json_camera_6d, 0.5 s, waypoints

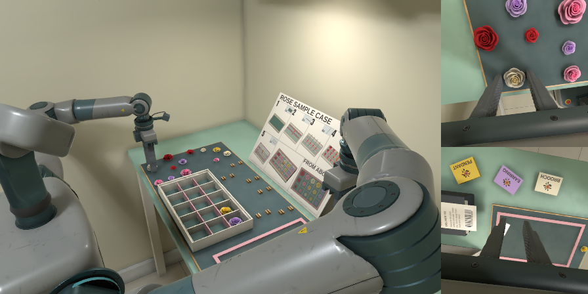R 289 185 774, 5 87 49, -89 27 -38, 34. L -274 73 1320, 5 87 49, 45 42 -79, 49. Base. Camera 727, -5 -87 -49
{"right": {"position": [0.289, 0.185, 0.774], "rotation": [0.460, 0.417, -0.784, -0.886, 0.267, -0.378], "gripper": 0.034}, "left": {"position": [-0.274, 0.073, 1.320], "rotation": [0.892, -0.257, 0.372, 0.450, 0.419, -0.789], "gripper": 0.049}, "base": [0.000, 0.000, 0.000]}

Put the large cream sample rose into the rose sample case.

{"right": {"position": [0.289, 0.185, 0.774], "rotation": [0.460, 0.419, -0.783, -0.886, 0.267, -0.379], "gripper": 0.034}, "left": {"position": [-0.274, 0.073, 1.320], "rotation": [0.888, -0.260, 0.379, 0.457, 0.415, -0.786], "gripper": 0.042}, "base": [0.000, 0.000, 0.000]}
